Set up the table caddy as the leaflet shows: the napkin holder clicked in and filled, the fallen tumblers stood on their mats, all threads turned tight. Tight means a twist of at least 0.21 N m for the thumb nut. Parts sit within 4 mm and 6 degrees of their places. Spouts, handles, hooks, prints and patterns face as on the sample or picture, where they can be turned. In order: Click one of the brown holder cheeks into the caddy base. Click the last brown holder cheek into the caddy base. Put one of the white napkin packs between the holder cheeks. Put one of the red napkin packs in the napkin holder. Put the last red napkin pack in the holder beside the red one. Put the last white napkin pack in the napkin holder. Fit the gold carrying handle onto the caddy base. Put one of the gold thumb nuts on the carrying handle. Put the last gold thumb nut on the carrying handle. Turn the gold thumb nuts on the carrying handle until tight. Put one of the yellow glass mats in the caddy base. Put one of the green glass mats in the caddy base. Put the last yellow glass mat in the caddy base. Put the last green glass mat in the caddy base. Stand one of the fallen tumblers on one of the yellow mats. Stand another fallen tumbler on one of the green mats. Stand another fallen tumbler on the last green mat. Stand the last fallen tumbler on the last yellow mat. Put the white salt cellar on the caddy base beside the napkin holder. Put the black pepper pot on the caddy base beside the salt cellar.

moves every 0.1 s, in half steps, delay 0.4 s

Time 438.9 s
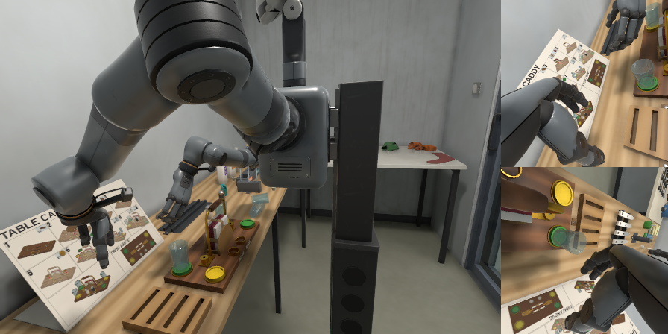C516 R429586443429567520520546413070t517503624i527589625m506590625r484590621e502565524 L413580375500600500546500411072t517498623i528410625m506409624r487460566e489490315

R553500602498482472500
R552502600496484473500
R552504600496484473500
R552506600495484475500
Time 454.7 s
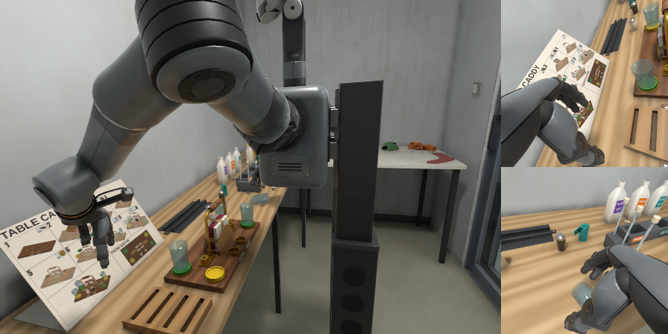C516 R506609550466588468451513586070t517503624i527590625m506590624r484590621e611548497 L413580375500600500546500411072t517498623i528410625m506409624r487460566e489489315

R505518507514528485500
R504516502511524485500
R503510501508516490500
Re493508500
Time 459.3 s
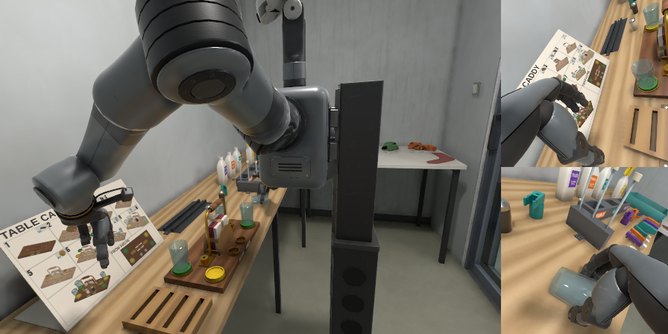C516 R508632555476597499495500600045t517515624i526576625m506576624r485576621e599568489 L413580375500600500546500411072t517498623i528410625m506409624r487460566e489490315

R498444489506500498500
R493444476515500494500
R490450464524502489500
R486452454528502488500e492512488
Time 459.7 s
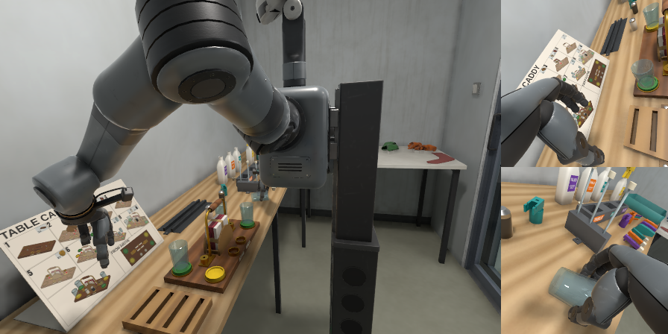C516 R508626555476597499495500600045t517515624i526576625m506576624r485576621e602563495 L413580375500600500546500411072t517498623i528410625m506409624r487460566e489490315

R482454449531500489500e490512492
R480456446531498489500e485518496
R478456443530498487500e477524499
R478456440531496486500e472528502
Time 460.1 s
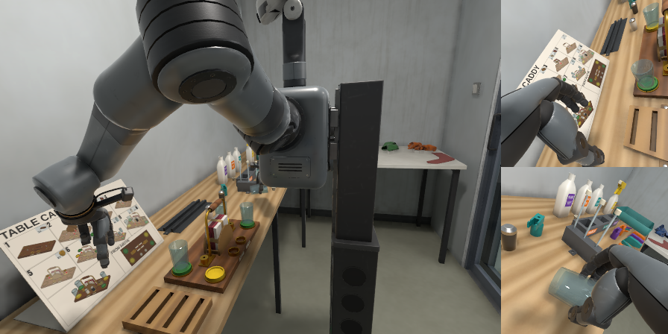C516 R507615551480598509495490599045t517514624i526576625m506576624r485576621e603563492 L413580375500600500546500411072t517498623i528410625m506409624r487460566e489490315

R474458438533494485500e469530504
R474460433533492485500e463534503
R473460432533490485500e461532503
R474464430533488485500e462532502
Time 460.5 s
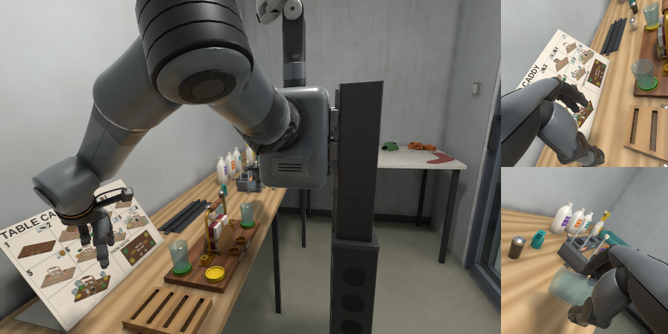C516 R503605540489594531493468594045t517514624i526576625m506576624r485576621e600566491 L413580375500600500546500411072t517498623i528410625m506409624r487460566e489490315

R476468429530486484500e464526498
R479470430529484482500e473520485
R481472433530482484500
R484476434529480485500
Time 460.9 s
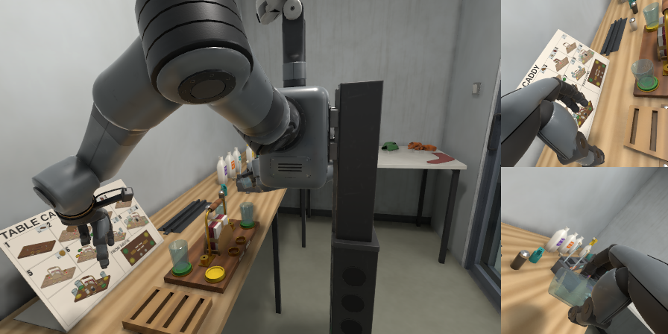C516 R498595527497584554484447583045t517514624i526576625m506576624r485576621e592573492 L413580375500600500546500411072t517498623i528410625m506409624r487460566e489490315

R488478436528478484500
R491478438526476485500
R497480442526474485500
R500482444524474486500
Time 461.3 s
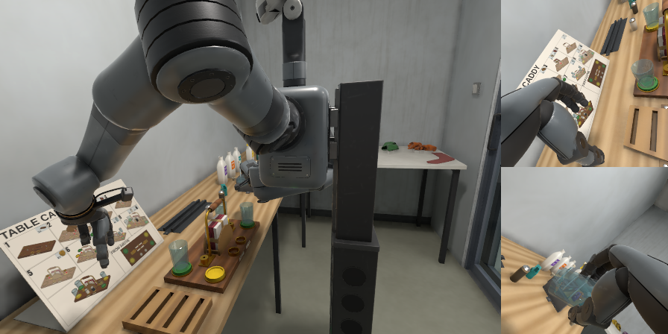C516 R494588514499572569470434569045t517514624i526576625m506576624r485576621e586578490 L413580375500600500546500411072t517498623i528410625m506409624r487460566e489489315

R504484446524474486500
R505486448524474486500
R507486449524472486500
R509486450521472485500
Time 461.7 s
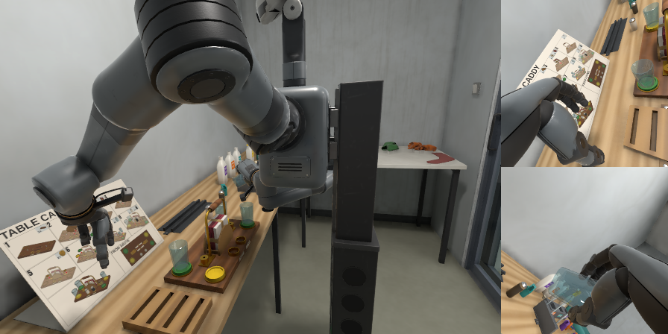C516 R491582499493555583451425545045t517514624i526576625m506576624r485576621e585578492 L413580375500600500546500411072t517498623i528410625m506409624r487460566e489489315

R510490452521472485500
R509492453521472485500
R508496451521472485500
R505498448521474485500
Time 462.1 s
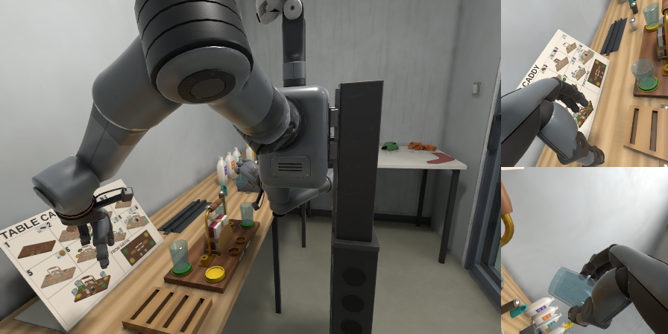C516 R492578488481540589437425520045t517514624i526576625m506576624r485576621e587577496 L413580375500600500546500411072t517498623i528410625m506409624r487460566e489489315

R502504446520474484500
R496508445521474481500
R491514438520474479500
R485520433520474479500
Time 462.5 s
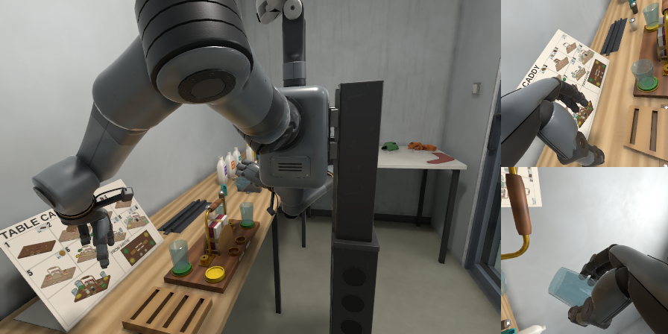C516 R493576477466529589427432494045t517514624i526576625m506576624r485576621e589574501 L413580375500600500546500411072t517498623i528410625m506409624r487460566e489489315

R477528428519476478500
R471536423517476476500
R465542417515478475500
R461548415514480474500e488518433
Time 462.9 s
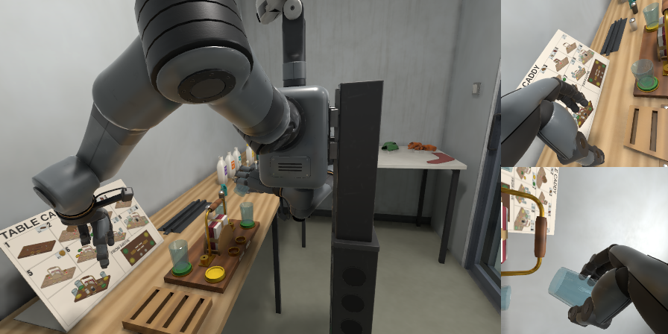C516 R492577464453521585422446470045t517514624i526576625m506576624r485576621e589574501 L413580375500600500546500411072t517498623i528410625m506409624r487460566e489489315

R458552415511482473500e468526439
R457556416509484474500e441534453
R455556417509486474500e427536458
R453558418507486475500e425532454
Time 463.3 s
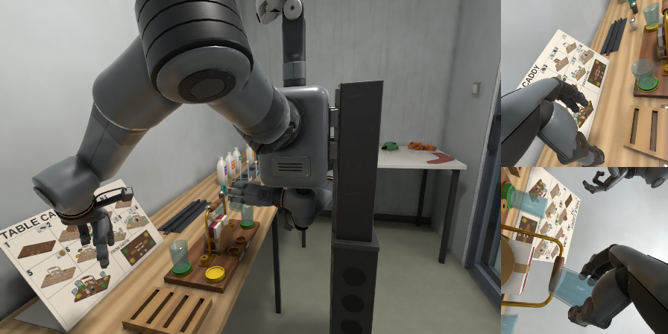C516 R486585448442519579421465450045t517514624i526576625m506576624r485576621e586578493 L413580375500600500546500411072t517498623i528410625m506409624r487460566e489489315

R455556420506488477500e438520445
R458556425506490477500
R470552443503492483500
R485548471502496492500
